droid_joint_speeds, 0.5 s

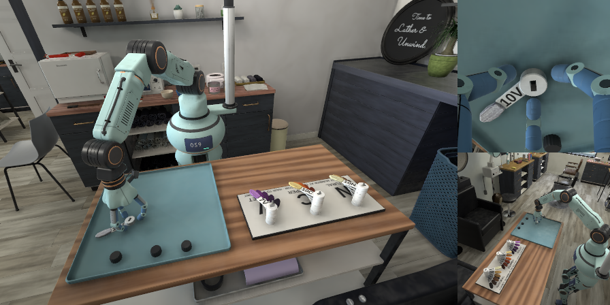R joints 25 53 72 3 50 -64, 555 -272 21, 0 -1 -100, 79 61 0, 44, tips 0 -30 146, 26 15 146, -26 15 147. Torso joints 309. Base. Camera 1097 -42 567, -83 16 -53, 22 98 -3

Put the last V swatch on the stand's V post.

[0.00, 0.00, 0.00, 0.00, 0.00, 0.00, 0.81, 0.000, 0.010, 0.002, -0.011, -0.008, 0.000, 0.012, -0.005, 0.000, 0.000, 0.000, 0.000, 0.000]
